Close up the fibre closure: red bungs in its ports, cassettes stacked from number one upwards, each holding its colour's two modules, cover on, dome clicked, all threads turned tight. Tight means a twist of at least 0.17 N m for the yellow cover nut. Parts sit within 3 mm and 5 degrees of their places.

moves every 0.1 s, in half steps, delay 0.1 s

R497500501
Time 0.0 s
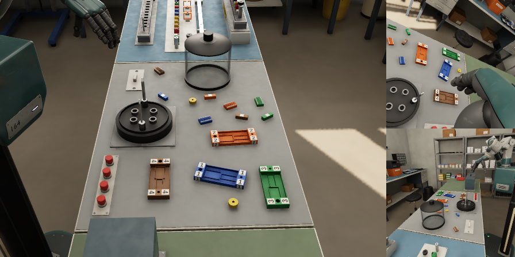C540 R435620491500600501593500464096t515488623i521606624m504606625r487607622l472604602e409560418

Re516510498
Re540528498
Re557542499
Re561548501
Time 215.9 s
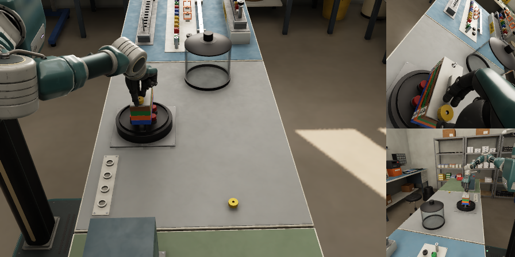C540 R460665485500600500508500600032t515523625i524569626m507570625r490541563l479540556e418594395

R496490505498402499500t501502500r500500502l500500502e558532532
R495494502499390502500t503504500r500500502l500500502
R497498501499388502500
R497500501500386500500t501502500m500499500l501500501
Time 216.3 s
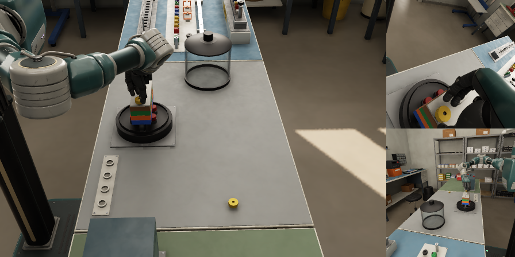C540 R459664485500600500442500581032t514523625i524569626m507570625r490541566l478539559e430599401

R497500501500386500500
R499498502498386499500e564488581
R499500502496388498500e555478582
R499500502496388498500
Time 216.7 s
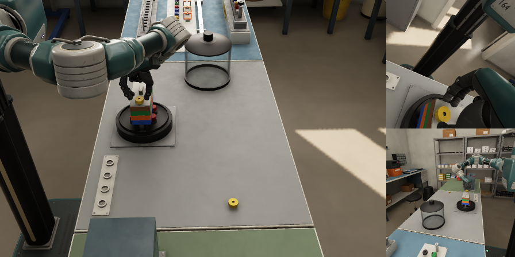C540 R460664485501600501401500513030t515524625i524569626m507569625r490541566l479539559e444599416

R499500502498388499500e536488566
R500500500498386499500e525462566
R500498500498386499500e514438566
R499498502498388499500e503430556
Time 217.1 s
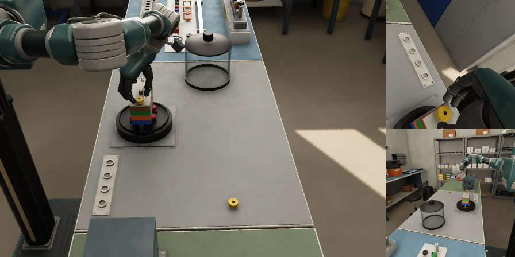C540 R460664485501600500423501436030t515524625i524569626m507569625r490541566l479539559e451594431

R498498504498388499500
R499502502498388499500
R499504502500388500500t500503500i500497500m500498500e494484499
R498508504500390500500t500506500i500493500m500495500
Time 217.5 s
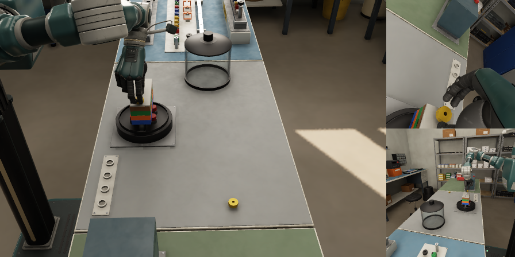C540 R460664485501600500495500400030t515524625i524569626m507569625r490541566l479539559e451584439

R497508503500390500500t500506500
R497510503498406499500t500506500i500493500m500495500
R497508503498430499500t500500499i500493500m500495500
R498506504500462500500t500500499i500493499m500497500
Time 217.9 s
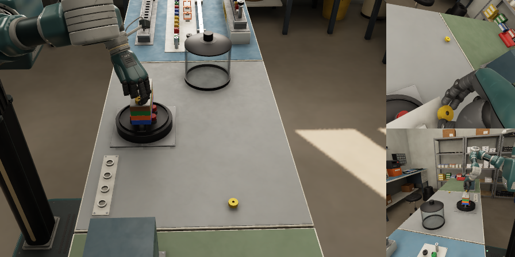C540 R460666485501600500563500422019t515529625i524562626m507564626r490541566l479539559e449581434

R498504504500492500500t500508498i499496499m499498499
R498504504500520500500t501517496i498494498m499495498r500500497l500500498e506500511
R497502503500544500500t501524493i498492496m499492496
R497502501500574500500i498490496m500491496r500500497l501500497
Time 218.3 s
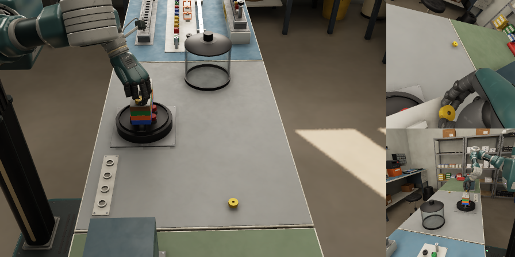C540 R460667486501600501564500423016t514530624i524559626m506563625r490541565l479539558e448581433

R498502499500598500500t504521493m500489495r500500497
R496502498500610500500l501501498e517520525
R495502498500614500500t510521494m499487495r500500497l500500498
R492500499500614500500t514521494i498494498l500500498
